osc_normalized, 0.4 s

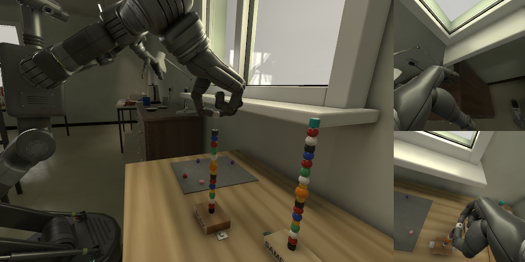R 272 -769 251, 18 25 -95, 81 -59 0, 3, tips 18 33 107, 19 58 108, 7 45 66, -10 42 59, -22 41 54. L 497 -86 362, 0 0 -100, -100 0 0, 96, tips 15 12 123, 21 -106 124, 4 -106 125, -13 -107 122, -28 -104 102. Camera -2 -1010 315, 65 72 -25, 74 -67 2

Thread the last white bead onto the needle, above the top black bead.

[0.001, 0.001, -0.119, 0.000, 0.000, 0.000, 0.99, 0.000, 0.000, 0.000, 0.000, 0.000, 0.000, 0.000, 0.000, 0.000, 0.000, 0.000, 0.000, 0.000, 0.000, 0.000, 0.000, 0.000, 0.000, 0.000, 0.000, 0.000, -1.00, 0.000, 0.000, 0.000, 0.000, 0.000, 0.000, 0.000, 0.000, 0.000, 0.000, 0.000, 0.000, 0.000, 0.000, 0.000]
